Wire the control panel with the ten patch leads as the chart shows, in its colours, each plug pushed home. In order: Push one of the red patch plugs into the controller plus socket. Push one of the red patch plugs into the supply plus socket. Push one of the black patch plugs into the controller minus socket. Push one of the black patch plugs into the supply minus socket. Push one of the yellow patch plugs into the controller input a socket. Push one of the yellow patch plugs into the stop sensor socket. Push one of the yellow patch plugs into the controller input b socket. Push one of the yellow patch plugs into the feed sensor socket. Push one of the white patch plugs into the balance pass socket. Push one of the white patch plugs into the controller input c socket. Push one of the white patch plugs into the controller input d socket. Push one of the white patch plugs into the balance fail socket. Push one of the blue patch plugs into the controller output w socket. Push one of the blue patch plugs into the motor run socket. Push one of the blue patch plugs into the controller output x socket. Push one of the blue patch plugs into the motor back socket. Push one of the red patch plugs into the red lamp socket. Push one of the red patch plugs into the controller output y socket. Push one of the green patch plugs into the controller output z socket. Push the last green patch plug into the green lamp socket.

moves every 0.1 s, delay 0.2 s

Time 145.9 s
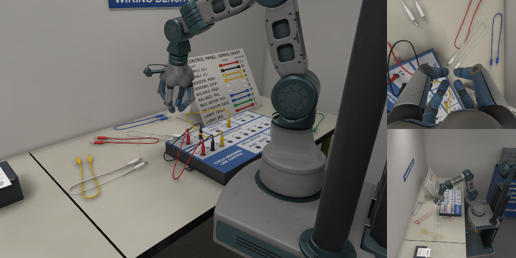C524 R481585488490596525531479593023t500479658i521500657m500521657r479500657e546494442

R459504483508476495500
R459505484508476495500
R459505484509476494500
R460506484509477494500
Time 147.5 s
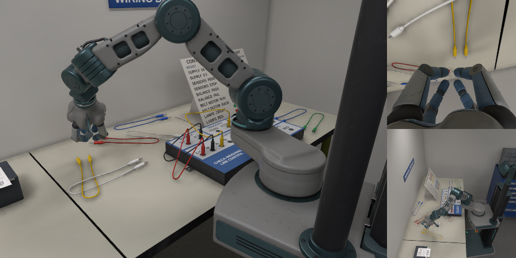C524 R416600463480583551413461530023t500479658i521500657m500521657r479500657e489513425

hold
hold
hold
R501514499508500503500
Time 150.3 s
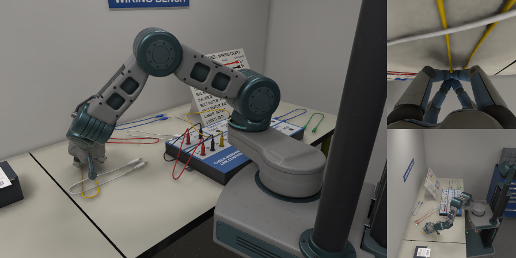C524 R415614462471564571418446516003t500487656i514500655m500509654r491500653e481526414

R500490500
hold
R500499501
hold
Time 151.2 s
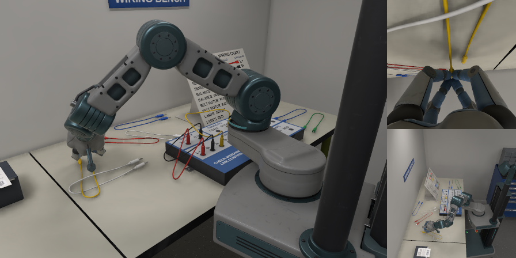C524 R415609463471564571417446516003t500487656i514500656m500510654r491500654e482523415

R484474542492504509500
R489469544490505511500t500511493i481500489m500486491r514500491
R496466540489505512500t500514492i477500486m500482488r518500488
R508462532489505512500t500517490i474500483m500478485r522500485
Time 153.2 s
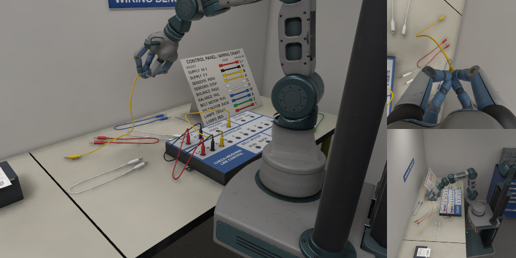C524 R465556492440576525493464593001t500488655i515500656m500508653r492500653e566491437

R547503491481508507500e529501490
R547504491481508507500
R548505490481507507500
R546509491481506506500
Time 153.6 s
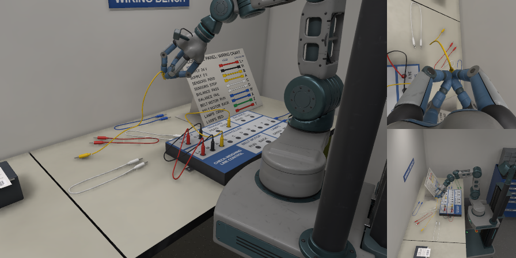C524 R485557488433574513507489599001t500488655i515500656m500508653r492500653e579491431

R546513491481506505500
R546517491481506505500
R544522491481506504500
R541529492481506504500
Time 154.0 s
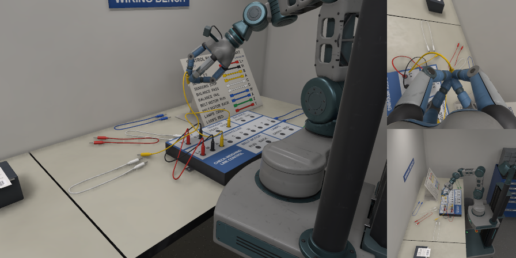C524 R505561484428569501517516597001t500488655i515500656m500508653r492500653e585491430

R539534493481505504500
R538537493482505503500t500521486i466500474m500472478r528500478
R536539493484505502500t500522485i465500473m500471477r529500477
R532543493485504502500t500523484i463500471m500469475r531500475
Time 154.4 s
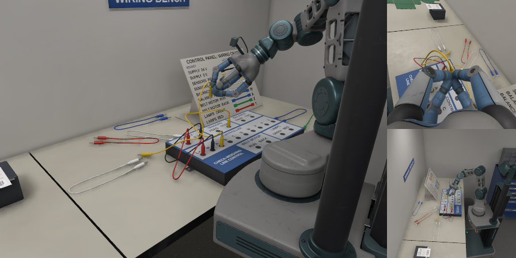C524 R523573480423563490523543587001t500488655i515500656m500508653r492500653e591494439

R526546495486503502500e521526534
R516543498491502501500
R506536498496501500500t500521487i466500475m500473479r528500479
R500525499t500523484i463500471m500470475r531500475
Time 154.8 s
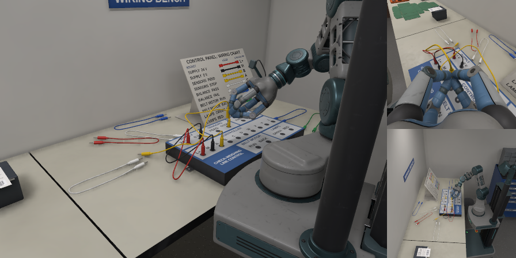C524 R536591477420557482526561575001t500488655i515500656m500508653r492500653e600505453

R500515500
R501508500t500521486i466500474m500472478r528500478
R500504500t500516490i472500481m500479485r521500485
Rt500511494i480500488m500486491r514500491
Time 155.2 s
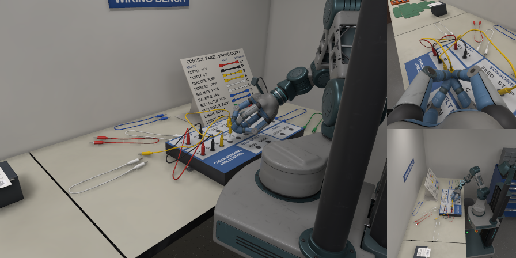C524 R536601477420556481526563573001t500488655i515500656m500508653r492500653e600509458

R499500500500500499500t500509495i483500490m500489493r511500493
hold
hold
R500503499499501500500
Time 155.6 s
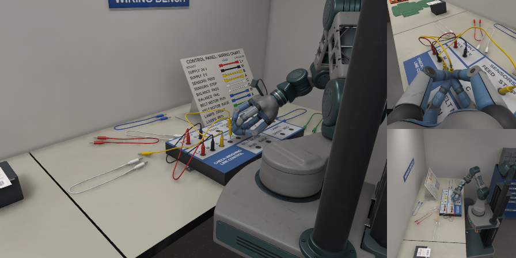C524 R536602477420557481527562574003t500488655i515500656m500509654r491500654e600508458

R500506499498502500500
R500507499
R500507500
R500505500
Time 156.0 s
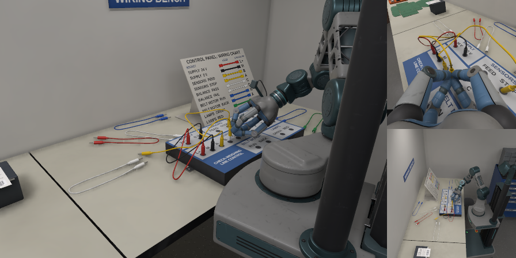C524 R536603477420557481528563572003t500487655i515500656m500509654r491500654e600510459

Rt500511494i481500489m500486491r514500491
Rt500514492i477500486m500482488r518500488
Rt500517490i473500482m500478485r522500485
Rt500520487i468500477m500473480r527500480
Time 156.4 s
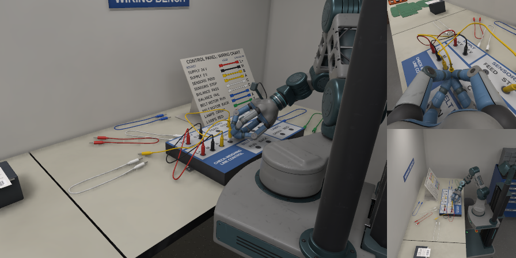C524 R536604477420556481528564572003t500487655i515500656m500509654r491500654e600510460

R500499500t500523485i465500473m500470476r530500476
R500497500t500524484i463500471m500469475r531500475
R499497501t500522486i466500474m500472478r528500478
Rt500517490i473500482m500479485r522500485
R500502501t500511494i480500488m500486491r514500491
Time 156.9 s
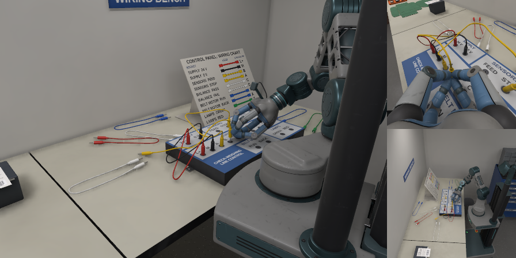C524 R536604477420557481528563572002t500488655i515500656m500508653r492500653e600510459

R500503500t500509495i483500490m500489493r511500493
R500502500
R500501500r512500493
hold
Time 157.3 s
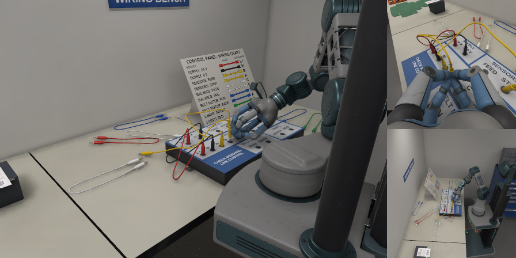C524 R536604477420557481528563572003t500487655i515500656m500509654r491500654e600510460

hold
hold
R500501500
hold
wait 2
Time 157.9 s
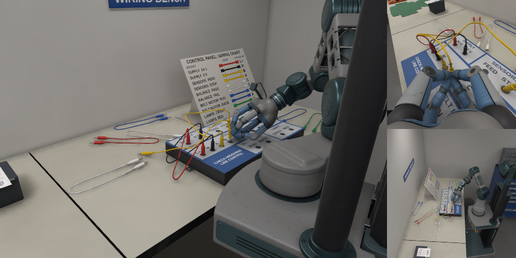C524 R536605477420557481528563572003t500487655i515500656m500509654r491500654e600510460

hold
R501502500500499498500
R502503500501499496500
R502504500502500496500
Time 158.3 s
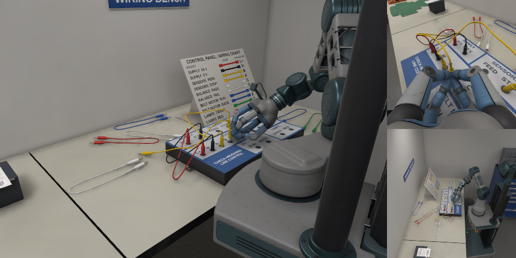C524 R536605477421558481529563572003t500487655i515500656m500509654r491500654e600510460

R501505500502500496500t500511494i481500489m500486491r514500491
R500505500502499495500t500514492i477500485m500482488r518500488
R499504500502499495500t500517490i473500482m500478485r522500485
R500502500501500497500t500512494i480500488m500485491r515500491
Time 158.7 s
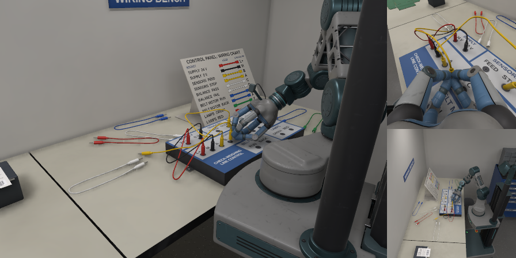C524 R537607477424563482532559574003t500487655i515500656m500509654r491500654e598508458

Rt500512493i479500487m500484490r516500490
Rt500515491i475500484m500481487r520500487
Rt500518489i471500480m500477483r523500483
Rt500520487i468500477m500474480r526500480
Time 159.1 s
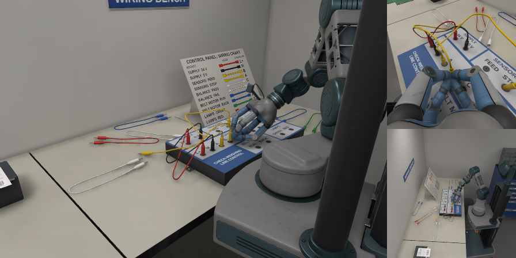C524 R537607477426565482533558575003t500487655i515500656m500509654r491500654e597507458

R500501500m500474481r526500481
R500500500t500518489i470500480m500476483r524500483
Rt500513492i478500486m500484489r517500489
Rt500502499i492500496m500499499r502500499
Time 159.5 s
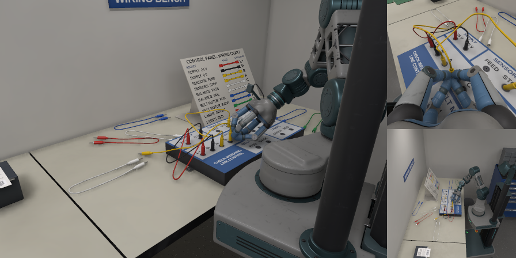C524 R537607477426565482533558575002t500488655i515500656m500509653r491500653e597507457

Rt500494502i504500501m500510504r490500504
Rt500492502i505500502m500510504r490500504
Rt500492502i506500502
R499499499t500492501i510500501m500508501r492500501
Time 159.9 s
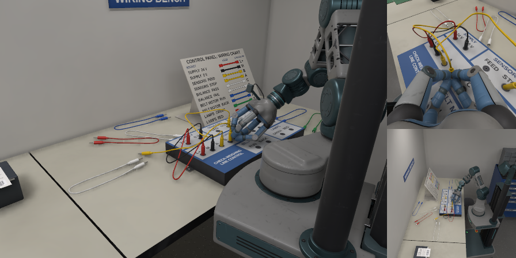C524 R537607477426565483533558575013t500483657i516500656m500515656r485500656e597507457

R499496499t500496500i509500501m500506501
R499494500501500497500i508500501m500506501
R496491499503500484500i501500500m500503500
R492489498506499470500i498500499m500501500
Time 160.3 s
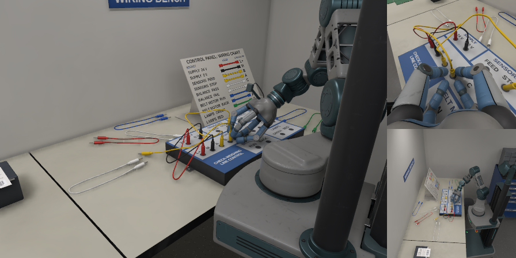C524 R537606477427566483534557575027t500477657i526500658m500523657r478500657e596505456

R488489497509499463500
R489491498510500462500t500503500i495500500m500496500r503500500
R490493499510500462500t500506497i491500496m500491496r509500496
R490495500509500465500t500504500i496500500m500496500r504500500
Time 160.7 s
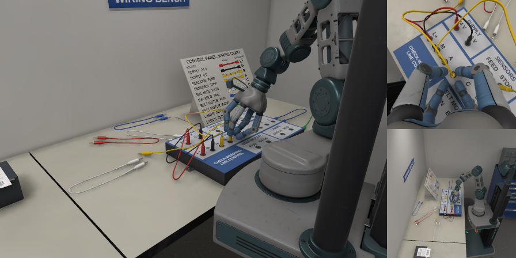C524 R534602476467594491554526580027t500477657i524500657m500523657r477500657e581492437

R492496500506501477500t500503501i496500501m500496501r503500501
Ri499500502m500499502
Rt500504501i497500501m500497501r503500501
Rt500505500i495500500m500495500r505500500
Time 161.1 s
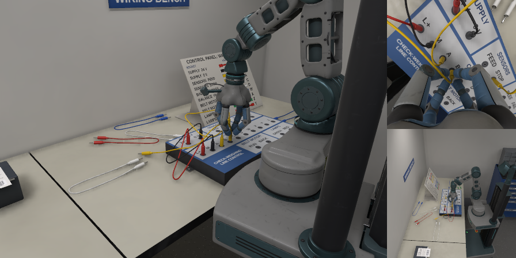C524 R532601476499600500559500581017t500482658i518500657m500518658r482500657e573491436

Rt500506500i495500500m500495500r505500500
R499500500t500506500i495500500m500494500r505500500
Rt500506500i494500500m500495500r505500500
Rt500500499i500500499m500499500r505500500
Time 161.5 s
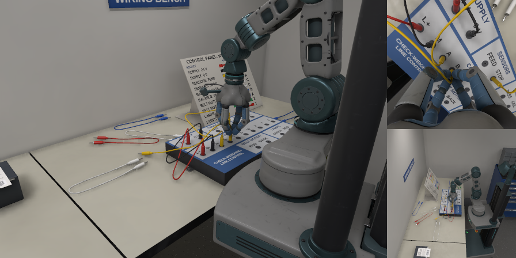C524 R532601476500600500559500581007t500487658i514500658m500513658r487500658e572491436

Rt500502498i497500498m500497498r502500499
Rt500509496i489500495m500489495r510500495
R500503500m500488495
R500505500m500489495
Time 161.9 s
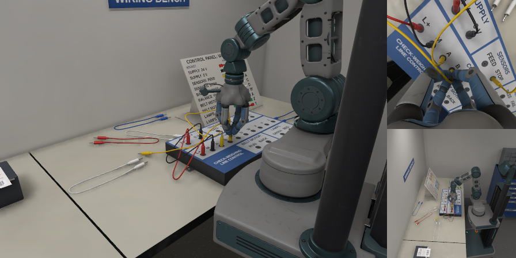C524 R532601476500600500559500581005t500489658i513500658m500512658r489500658e572491436

R501507500
R501509500
R501510500
R500510500
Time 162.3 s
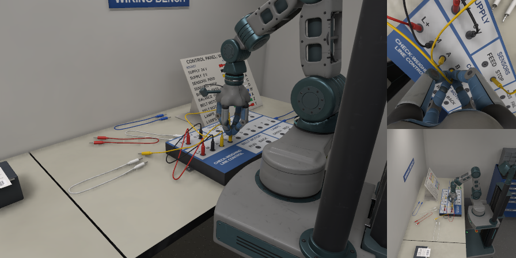C524 R532602476500600500559500581003t500490658i512500658m500512658r490500658e572491436

hold
hold
R500504499r508500496
R500500499t500504497i494500496m500493496r505500497
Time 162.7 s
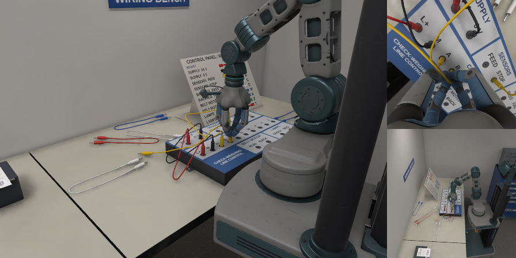C524 R532603476499600500559500581003t500490658i512500658m500512658r490500658e571491437

Rt500494499i504500498m500503498r495500499
R500500500t500489499i509500499m500509499r489500500
Rt500489500i510500500m500510499r488500500
R500500500
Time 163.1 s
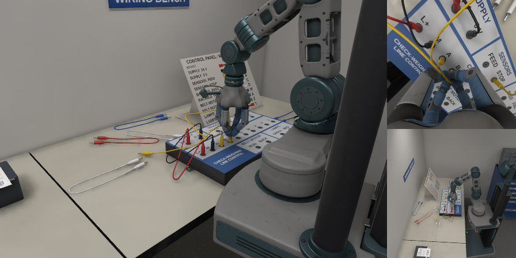C524 R532602476500600500559500581010t500485657i515500657m500514657r486500657e572491436

Ri503500500m500504500r496500500
R500499500t500498500i502500500m500503500r498500500
R500496500
R500492500
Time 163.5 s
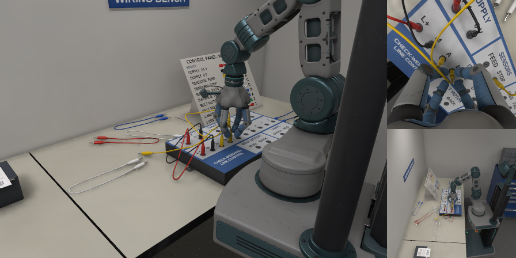C524 R532602476500600500559500581025t500478657i522500657m500522657r478500657e572491436

R500486500i501500500
R500481500
R500474500
R499471500500499500500
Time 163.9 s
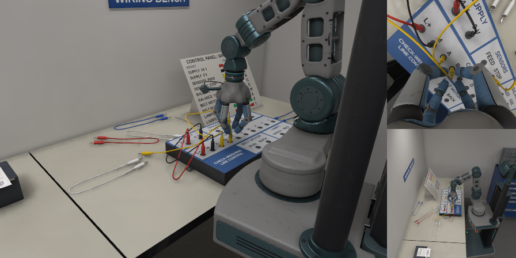C524 R532597476500600500559500581028t500477657i523500657m500524657r477500657e574491434

R494477500500493501500t500504498i493500497m500494497r507500497
R487485500500487501500t500502500i498500500m500497500r502500500
R480491499501479502500t500506497i491500496m500491496r509500496
R475493499502472504500t500511495i484500492m500484492r516500492
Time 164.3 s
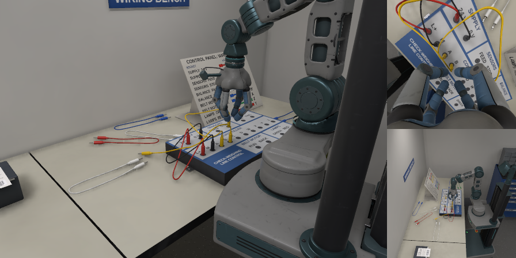C524 R530587476498600500551501586022t500479656i520500656m500520656r481500656e577490430

R473495499503469504500t500501500i498500500m500499500r502500500
R471497499503469504500t500503499i495500498m500495498r505500498
R470498498503469504500t500493504i510500505m500509505r490500505
R470499498504469504500
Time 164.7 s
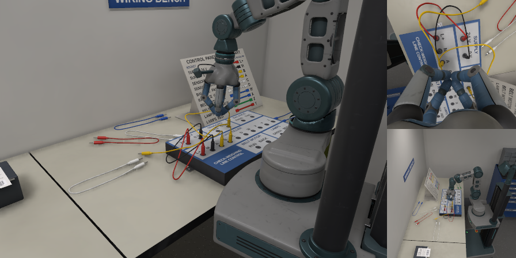C524 R518584476492600502509499600011t500484655i513500654m500514653r487500654e574490432

R470500499505470504500
R469502499505470504500
R469503499505470503500
R470503498506470503500
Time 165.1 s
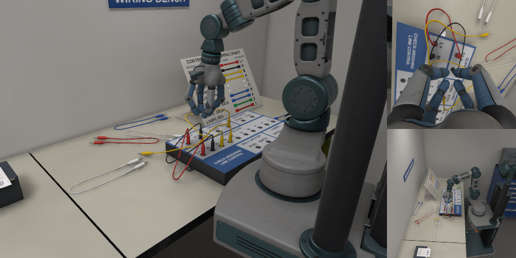C524 R505584475486599503464492593022t500479657i521500657m500520657r480500657e568491436

R470503498507470504500
R469505499507470504500e486506508
R469506499508471503500
R470506498508471503500
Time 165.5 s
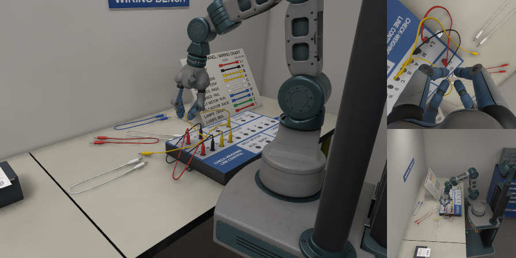C524 R491586475479598505428481567023t500479657i521500657m500521657r479500657e561492439

R469507498508471503500
R470509499509471503500
R471509499510471503500
R470510498510471503500
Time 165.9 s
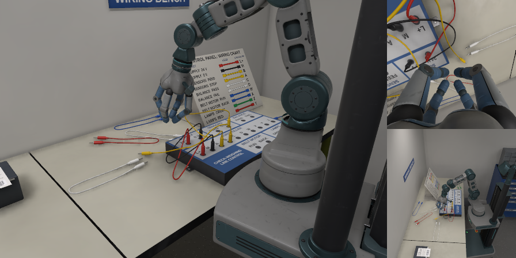C524 R478589474473596506408473527023t500479657i521500657m500521657r479500657e553494442

R470512498510471502500
R472513499511471502500
R474516499512472503500
R476518498511473503500
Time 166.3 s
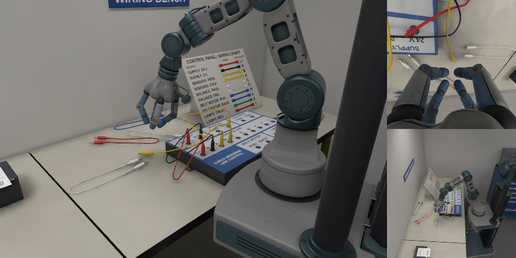C524 R465594474467594508407469481023t500479657i521500657m500521657r479500657e544497445

R480518499509479502500
R485517499507486501500
R493511499504493501500
R498505500
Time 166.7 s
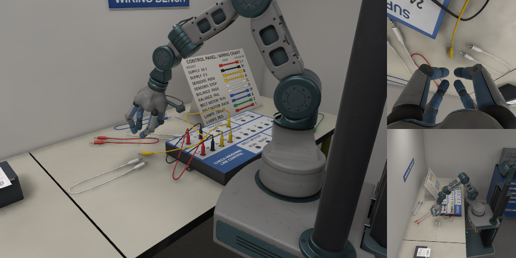C524 R456602473462592509419472449023t500479657i521500657m500521657r479500657e536500447

R501502500500500500500
hold
hold
hold
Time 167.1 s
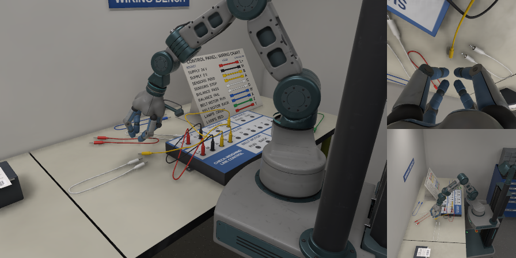C524 R455603473462592509420472447023t500479657i521500657m500521657r479500657e535501447

R502509500500500501500t500498500i502500500m500502500r498500500
R504519500501500502500
R505524500501500502500
R505523500500500502500e496509504
R504520499e497510503
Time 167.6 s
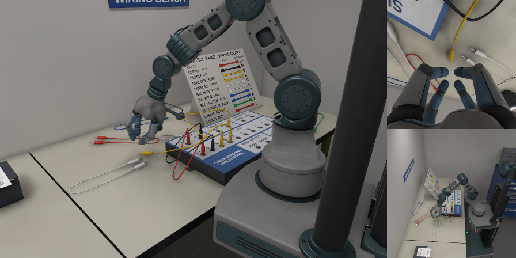C524 R456609473460591510421471446026t500478657i522500657m500522657r478500657e533502448

R503516499
R502513499
R502510499
R502505500
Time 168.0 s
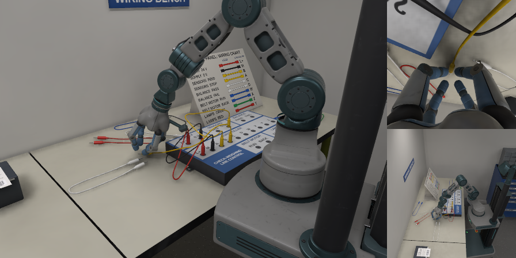C524 R458617473459591510421470446026t500477657i523500657m500523657r477500657e531506449

hold
hold
hold
Rt500505498i492500497m500491496r509500496
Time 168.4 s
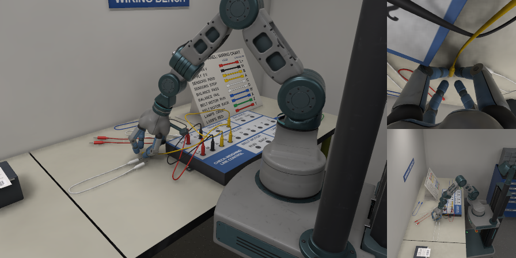C524 R458618473459591510421470446025t500478657i522500657m500523657r477500657e531506449

Rt500510495i484500492m500483492r517500492
Rt500513493i479500489m500479489r522500489
Rt500507496i488500494m500490495r510500495
Rt500509496i486500493m500492496r508500496
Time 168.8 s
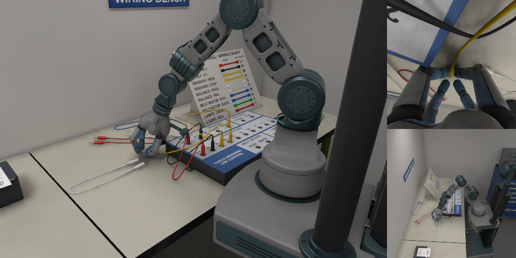C524 R458619473459591510421470446011t500482655i517500655m500512653r488500653e531506449

Rt500508497i488500494m500494497r506500497
Ri487500493r507500496
Rt500508496
hold
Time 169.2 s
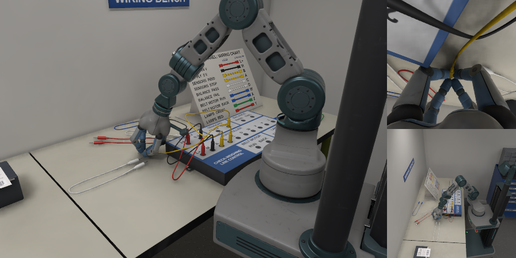C524 R458619473459591510421470446009t500483655i517500655m500510652r490500652e531506449

hold
R499498500
R499495500
R499490500
